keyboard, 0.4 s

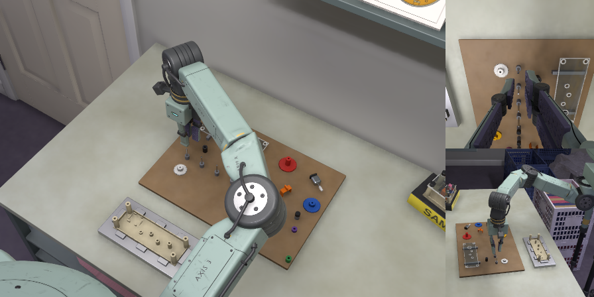R -77 1047 833, 0 100 -1, 55 1 83, 16. Base. Camera 1148, 0 80 61, 100 -1 0

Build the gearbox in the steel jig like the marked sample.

> f7
